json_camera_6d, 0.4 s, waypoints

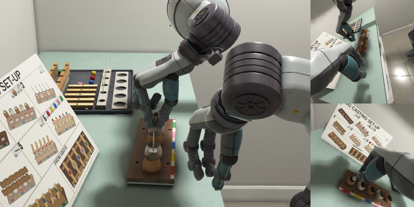R -7 40 989, -8 92 38, -99 -10 2, 0, tips 21 44 154, 25 63 155, 9 54 91. L 104 129 786, -1 92 39, 41 36 -84, 20, tips 21 -38 153, 30 -78 155, 6 -78 154. Base. Camera 559, 2 -92 -38
{"right": {"position": [-0.007, 0.040, 0.989], "rotation": [-0.059, 0.377, -0.924, -0.995, -0.100, 0.023], "gripper": 0.000, "thumb": [0.021, 0.044, 0.154], "index": [0.025, 0.063, 0.155], "middle": [0.009, 0.054, 0.091]}, "left": {"position": [0.104, 0.129, 0.786], "rotation": [0.913, -0.148, 0.381, 0.408, 0.357, -0.840], "gripper": 0.020, "thumb": [0.021, -0.038, 0.153], "index": [0.030, -0.078, 0.155], "middle": [0.006, -0.078, 0.154]}, "base": [0.000, 0.000, 0.000]}

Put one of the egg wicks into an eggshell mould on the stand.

{"right": {"position": [-0.007, 0.045, 0.991], "rotation": [-0.059, 0.375, -0.925, -0.995, -0.101, 0.022], "gripper": 0.000, "thumb": [0.022, 0.048, 0.152], "index": [0.025, 0.065, 0.155], "middle": [0.009, 0.054, 0.091]}, "left": {"position": [0.104, 0.129, 0.786], "rotation": [0.913, -0.148, 0.381, 0.408, 0.358, -0.840], "gripper": 0.020, "thumb": [0.021, -0.038, 0.153], "index": [0.030, -0.078, 0.155], "middle": [0.006, -0.078, 0.155]}, "base": [0.000, 0.000, -0.001]}
